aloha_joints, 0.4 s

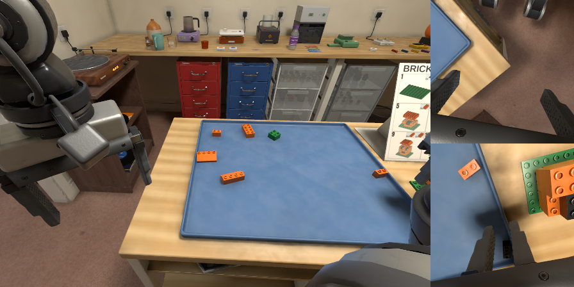R joints 65 131 -89 97 -75 71 5, 93 -636 871, 0 0 -100, -66 -75 0, 21. L joints 98 13 -76 105 -78 103 -86, 342 -9 997, 0 0 -100, 0 100 0, 110. Torso joints 339. Base. Camera 112 -47 1224, 65 -43 -62, -55 -84 0
[1.711, 0.231, -1.334, 1.828, -1.366, 1.794, -1.506, 1.00, 1.133, 2.294, -1.550, 1.698, -1.314, 1.236, 0.091, 0.19, 0.339, 0.000, 0.000, 0.000]

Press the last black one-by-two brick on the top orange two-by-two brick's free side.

[1.711, 0.232, -1.333, 1.829, -1.366, 1.793, -1.505, 1.00, 1.081, 2.261, -1.574, 1.935, -1.396, 1.110, 0.374, 0.19, 0.339, 0.000, 0.000, 0.000]
